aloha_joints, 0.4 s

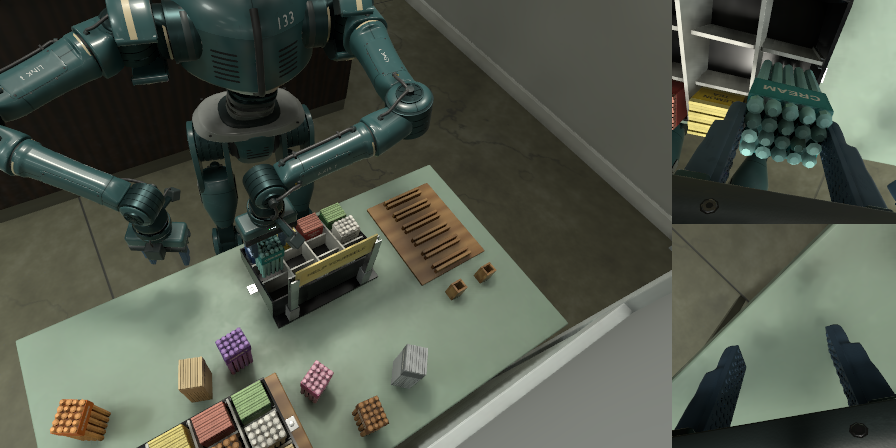R joints 81 64 -105 120 -105 72 77, 363 -265 111, 0 1 -100, 31 95 0, 60. L joints 91 4 -102 86 92 -79 93, 424 -56 176, -1 0 -100, 21 -98 0, 53. Torso joints 488. Base. Camera 865 -137 957, -49 26 -83, 32 94 10
[1.583, 0.071, -1.772, 1.493, 1.607, -1.376, 1.631, 0.48, 1.420, 1.120, -1.834, 2.100, -1.835, 1.260, 1.341, 0.55, 0.488, 0.000, 0.000, 0.000]

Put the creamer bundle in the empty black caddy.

[1.477, 0.049, -1.842, 1.438, 1.519, -1.289, 1.623, 0.43, 1.420, 1.121, -1.834, 2.100, -1.834, 1.261, 1.341, 0.55, 0.488, 0.000, 0.000, 0.000]
